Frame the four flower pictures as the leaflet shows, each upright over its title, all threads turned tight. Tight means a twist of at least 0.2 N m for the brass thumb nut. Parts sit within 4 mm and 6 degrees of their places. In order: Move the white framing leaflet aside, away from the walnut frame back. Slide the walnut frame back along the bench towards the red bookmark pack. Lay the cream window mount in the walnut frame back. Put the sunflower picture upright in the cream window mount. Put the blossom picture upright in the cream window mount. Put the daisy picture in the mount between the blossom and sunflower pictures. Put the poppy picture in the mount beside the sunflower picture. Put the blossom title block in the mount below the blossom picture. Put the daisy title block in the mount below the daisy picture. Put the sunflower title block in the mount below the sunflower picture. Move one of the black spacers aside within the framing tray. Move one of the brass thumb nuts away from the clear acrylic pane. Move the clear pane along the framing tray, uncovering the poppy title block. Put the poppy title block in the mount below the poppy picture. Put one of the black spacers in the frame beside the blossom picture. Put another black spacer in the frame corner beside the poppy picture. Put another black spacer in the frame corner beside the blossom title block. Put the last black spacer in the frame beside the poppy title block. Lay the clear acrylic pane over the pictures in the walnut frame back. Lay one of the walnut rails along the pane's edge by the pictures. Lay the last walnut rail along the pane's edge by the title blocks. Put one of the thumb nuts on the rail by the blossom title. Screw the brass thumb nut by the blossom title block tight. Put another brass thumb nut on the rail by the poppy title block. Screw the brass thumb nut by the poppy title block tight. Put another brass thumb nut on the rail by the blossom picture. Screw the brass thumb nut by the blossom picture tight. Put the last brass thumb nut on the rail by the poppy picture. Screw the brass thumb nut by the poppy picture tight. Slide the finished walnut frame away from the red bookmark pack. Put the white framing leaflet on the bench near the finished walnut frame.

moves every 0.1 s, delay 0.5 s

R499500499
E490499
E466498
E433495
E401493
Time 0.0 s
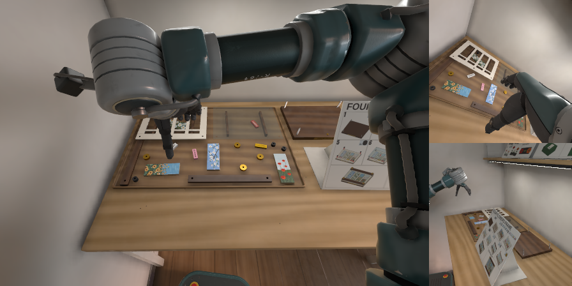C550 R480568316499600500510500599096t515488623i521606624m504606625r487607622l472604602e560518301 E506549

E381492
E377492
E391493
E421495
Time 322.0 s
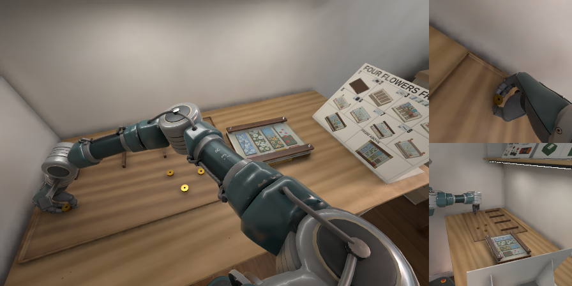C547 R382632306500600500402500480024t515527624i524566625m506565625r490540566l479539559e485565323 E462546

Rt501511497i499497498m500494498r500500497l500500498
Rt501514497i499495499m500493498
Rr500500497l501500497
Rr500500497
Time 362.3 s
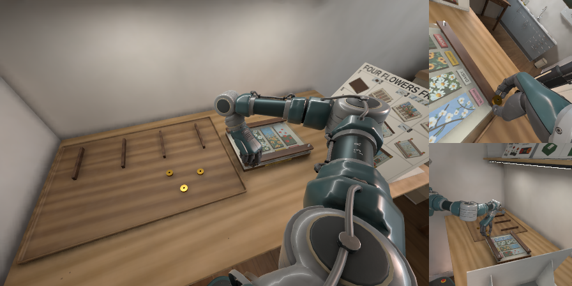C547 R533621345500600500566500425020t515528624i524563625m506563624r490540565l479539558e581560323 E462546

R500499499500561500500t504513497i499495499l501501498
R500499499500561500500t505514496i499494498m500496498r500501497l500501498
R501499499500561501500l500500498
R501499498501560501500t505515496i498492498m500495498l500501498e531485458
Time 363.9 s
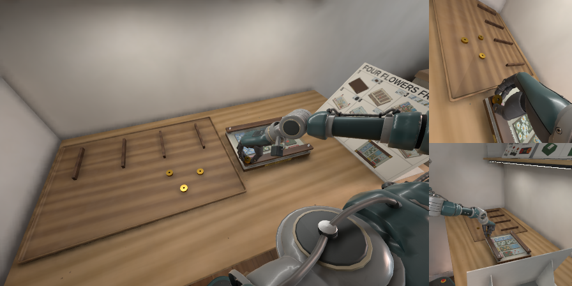C547 R533621346500600500416500554017t515530624i525563626m506561624r490542556l478541551e610540285 E462546

R499500498501534499500
R499500498500544499500
R499500499500553499500
R499500499500557499500
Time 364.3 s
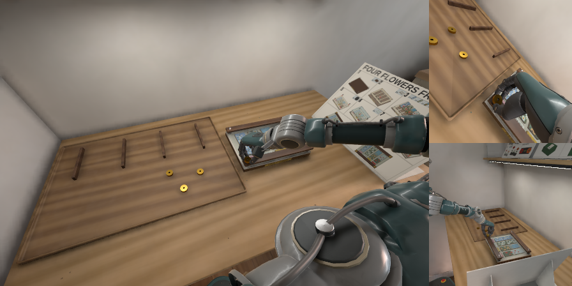C547 R533621346500600499444501583017t515530624i525562626m506561624r490542556l478541551e610539284 E462546

R499500499500559499500
R499500499500560498500
R498500499500553498500t501509497i498494498m500498499
R498500499500531498500t500503500i500499500m500499500
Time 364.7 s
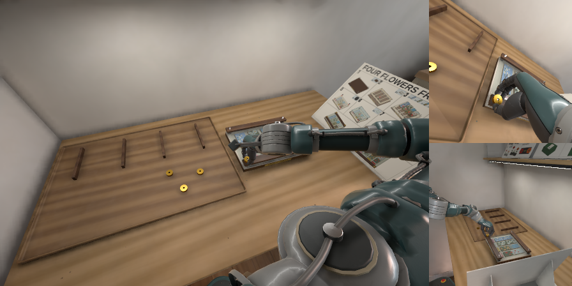C547 R533621346500600499488501599017t515530624i525563626m506561624r490542556l478541551e608545290 E462546

R499499499500511498500t501500500i500501500m500501500
Rt502499500i500502500m500501500
Rt502499500i500503500m500502500
Rt501498500i500503500m500503500
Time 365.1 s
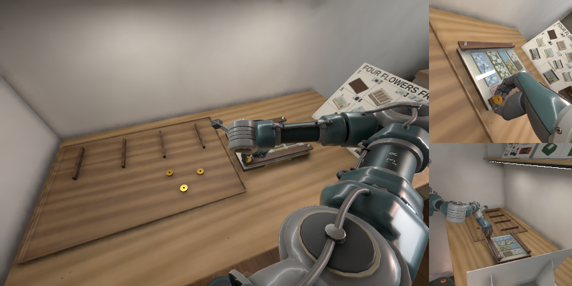C547 R533621346499600500574501567017t515529625i525562625m506560624r490542556l478541551e596556310 E462546

Rt500495500i500506500m500507500r500499502l500499502
Rt500496500r500497503l500499504
Rt500498500i499503500m501504501r500499506l500499503
Rr500499504l501499505
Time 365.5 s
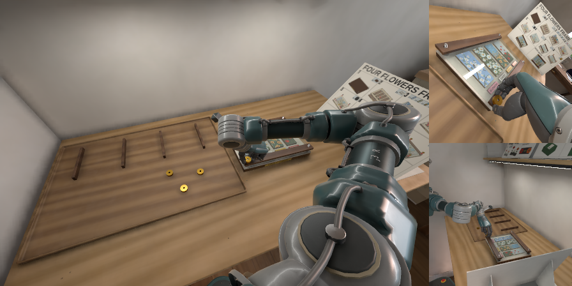C547 R533621346500600500585500552020t515528625i525564626m505562624r490542556l478541551e590559316 E462546

hold
Rr500500502l501499504
Rr500500502l500500502
Rr500500502
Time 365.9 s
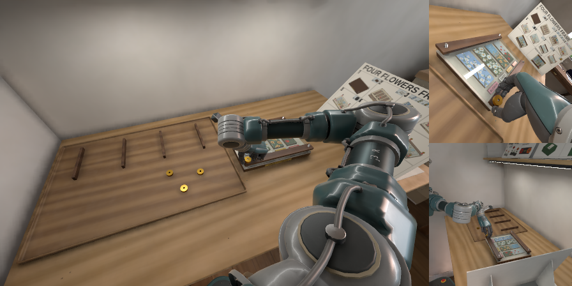C547 R533621346500600500585500553031t515523625i525570626m505569625r490540559l478540554e590559316 E462546

Rr500500502
R500499498500493500500r500500502
R500498499500471501500
R501497499500450501500
R501497498500441501500e541476450
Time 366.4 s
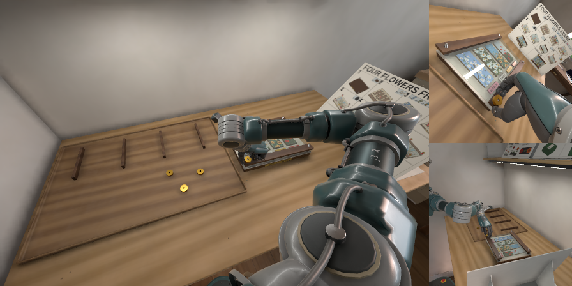C547 R533621346501600500585500553032t515523625i524570626m506570625r490540564l479539559e590559316 E462546

R500498498501440501500
R499499499501442502500e529477446
R499499499500445501500
R499499499501454501500
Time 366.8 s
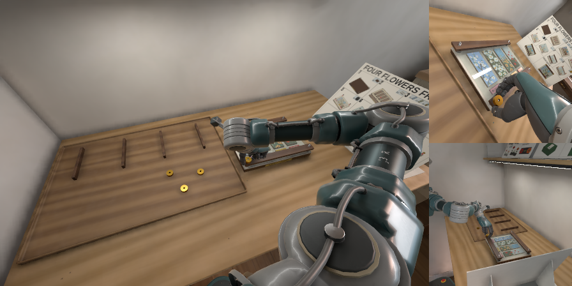C547 R533621346500600499567500574032t515523625i524570626m506570625r490540566l478539559e594557312 E462546

R499498500501464502500
R500499500500469502500
R500499500500470501500
R500499500501471501500
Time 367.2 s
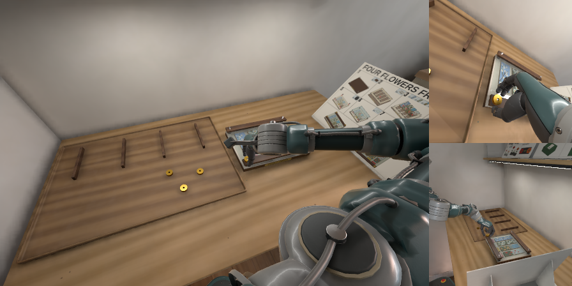C547 R533620346501600499498501600032t515523625i524570626m506570625r490540566l478539559e608547292 E462546

R499499501501473501500
R499499501501474501500e501510503
R498500499500473500500e503523504
R498500498500468500500
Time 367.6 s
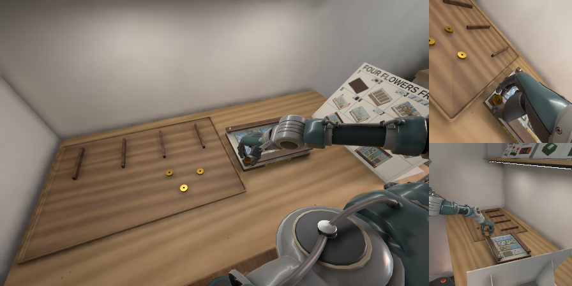C547 R533621346501600499438501579031t515523625i524570626m506570625r490540566l478539559e610540284 E462546

R498500498500461500500
R498499499500456500500
R498499498500450500500
R499500498500443500500
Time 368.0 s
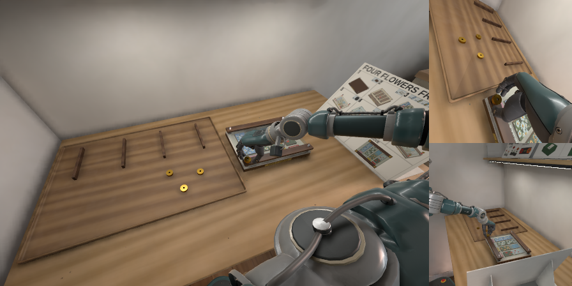C547 R534620346500600500412500548031t515523625i524570626m506570625r490540566l478539559e609537285 E462546

R499500498500440500500
R499500498500440500500
R499500498500440499500
R500500498500439499500
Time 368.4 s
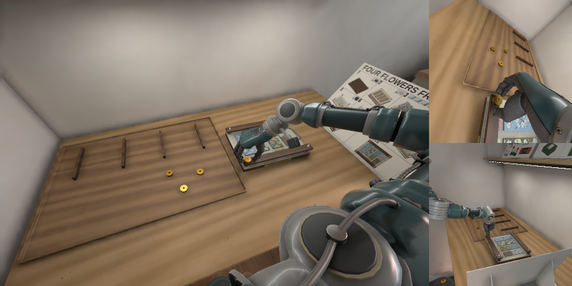C547 R533621346501600500400501492031t515523625i524570626m506570625r490540566l478539559e608547291 E462546

R500500499500439499500e469512530
R500500499500440499500
R501501499501440499500
R501504499501442499500t500504500i500497500m500497500
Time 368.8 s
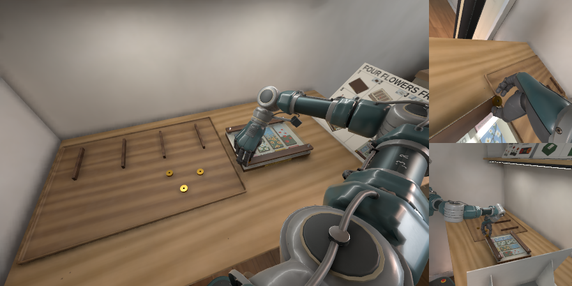C547 R533621345499600501442500418031t515523625i524570626m506570625r490540566l478539559e598554307 E462546

R500503499501462498500t500506500i500494500m500495500e489502508
R500501499501485498500t500506500m500495500
Rt500501500i500494500m500495500
Ri500494500m500495500
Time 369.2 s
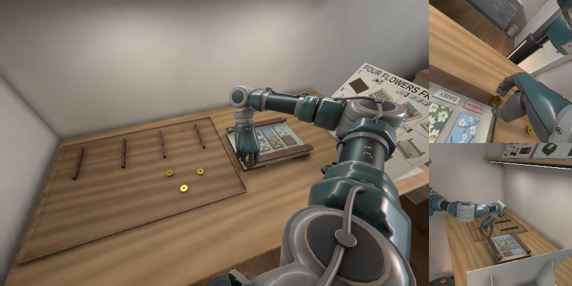C547 R533621345498600500527500404031t515523625i524570626m506570625r490540566l478539559e586559319 E462546

R500500499500500500500i500494500m500495500
Ri500499499m500494499
Rt501515496i499493497m500495497r500500499
Rt503528490i498487495m499490494r500500497l500500497
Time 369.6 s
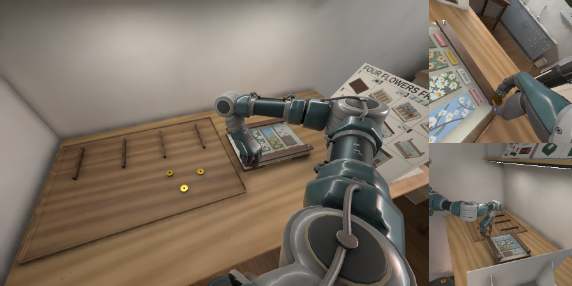C547 R533622345500600500567500425022t515527625i524565626m506564625r490540566l478539559e581560323 E462546

Rt504539483i497481493m499484491l501500497
Rt503532487i497484494m499486493r500500497
Rt504534486i496482493m499485493r500500497l501501498
Rt505535484m498484492l501500498
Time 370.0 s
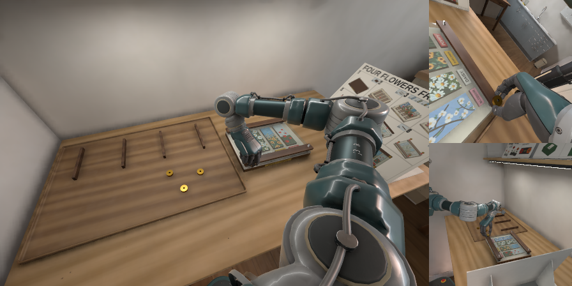C547 R533622345500600500567500425020t515526625i524562626m507560626r490540566l478539559e581560323 E462546

R500500498r500500497l500500498
Ri495482493l500500498
R501500498500502500500i495481492m501487493r500501497l500500498
R500500498500517500500
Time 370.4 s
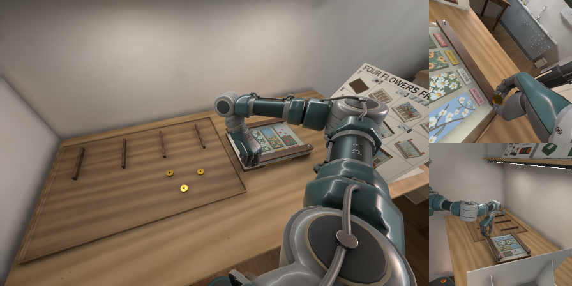C547 R533622345500600500567500425015t515530624i526560625m507560625r490540563l479539557e581560323 E462546

R500500498501535500500m501487494r500501498l500501498
R501500498501545500500
R501500498500548500500
R501500498500549500500t509535484r499501499l500501499
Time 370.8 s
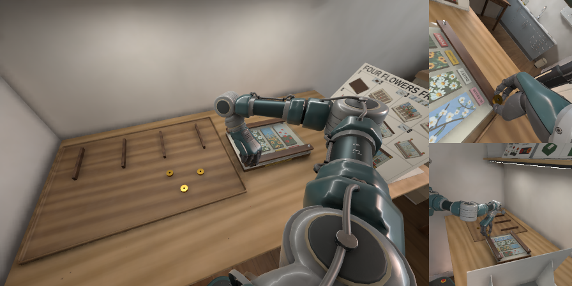C547 R533622345500600500566500425014t515530624i526560625m504557624r490540559l479540554e581560323 E462546

R500500498500550500500
R501499498500549500500
R501499498500548500500t510535484i493482492m499486493r500502499
R501500498501549500500
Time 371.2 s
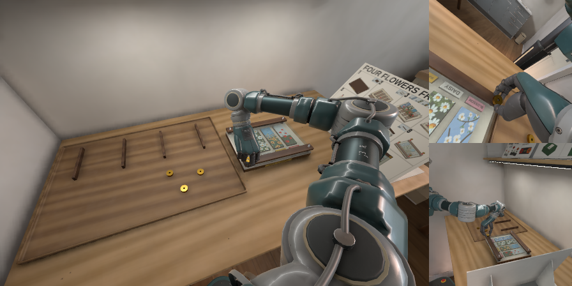C547 R533622345500600500530500405014t512530624i527559625m506559624r490541557l478541552e584560321 E462546

R501500498501550500500e527487467
R501500498500549500500
R501500498500548500500e522489466
R501500498500548500500
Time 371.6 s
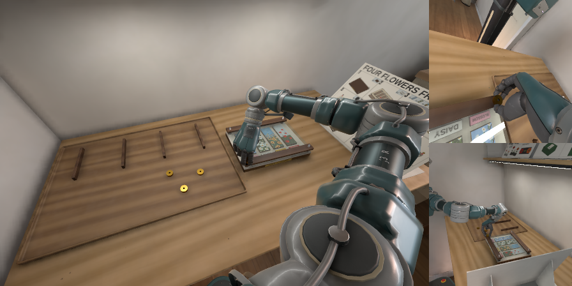C547 R533622345500600500452500412014t512530624i527559625m506559625r490542556l478542551e593557313 E462546

R501500498501548500500
R501500498501542500500
R501500498500536500500
R501500498500533500500
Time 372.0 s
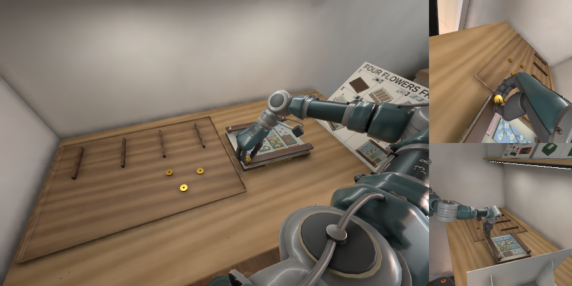C547 R533621346501600500406500465015t514530624i524560625m506559625r490543556l478542551e603551300 E462546

R501500498500531500500
R500500497500529500500i496478491e501491494
R500500498500528499500
R500500498500529499500t511534484i494478490m499484492e503509496
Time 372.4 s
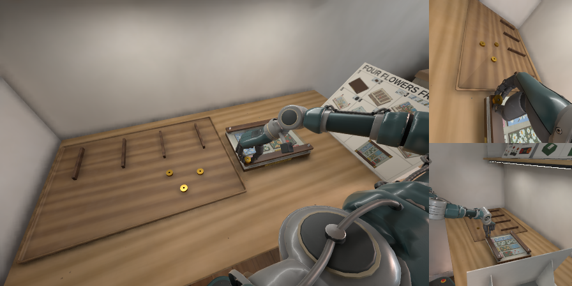C547 R533622346500600500404500528015t514530624i524561625m506559624r490543556l478542551e609545288 E462546

R500500497500532499500
R500500498500535499500t514534485m499483492
R499499499500528500500i490480490
R499499499501515500500
